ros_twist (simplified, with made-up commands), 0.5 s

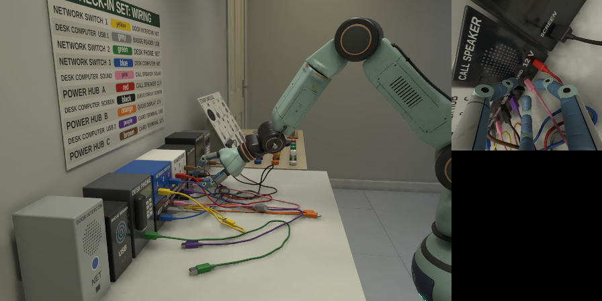R 630 -145 46, 84 0 -54, -54 0 -84, 31, tips 0 -26 149, 20 11 147, -18 10 146. Base. Camera 354 903 381, 18 -96 -22, -98 -19 -1

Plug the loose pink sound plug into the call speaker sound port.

twist: {linear: {x: -0.009, y: 0.000, z: 0.009}, angular: {x: 0.00, y: 0.00, z: 0.00}}
gripper: {position: 0.027}
thumb: {thumb_x: 0.000, thumb_y: 0.006, thumb_z: -0.003}
index: {index_x: -0.002, index_y: -0.001, index_z: -0.001}
middle: {middle_x: 0.000, middle_y: 0.000, middle_z: 0.000}
cmd_vel: {linear: {x: 0.000, y: 0.000}, angular: {z: 0.000}}
